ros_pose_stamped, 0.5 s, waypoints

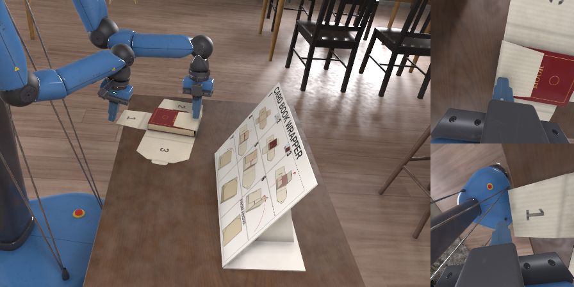R 264 98 12, -17 1 -99, 99 -3 -17, 0. L 537 136 43, 3 -17 -99, -100 3 -4, 0. Base. Camera 631 -1012 749, -1 82 -58, 99 9 11
right_pose: {position: {x: 0.2635, y: 0.0982, z: 0.0121}, orientation: {x: -0.717, y: -0.692, z: 0.058, w: 0.062}}
right_gripper: {position: 0.0000}
left_pose: {position: {x: 0.5374, y: 0.1362, z: 0.0434}, orientation: {x: 0.691, y: -0.718, z: 0.070, w: 0.047}}
left_gripper: {position: 0.0000}
base: {forward: 0.0000, left: 0.0000, turn_left: 0.000}

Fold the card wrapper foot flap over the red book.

right_pose: {position: {x: 0.2779, y: 0.0987, z: 0.0135}, orientation: {x: -0.717, y: -0.692, z: 0.058, w: 0.062}}
left_pose: {position: {x: 0.5366, y: 0.1360, z: 0.0370}, orientation: {x: 0.691, y: -0.717, z: 0.069, w: 0.050}}
left_gripper: {position: 0.0002}
base: {forward: 0.0001, left: 0.0000, turn_left: 0.000}
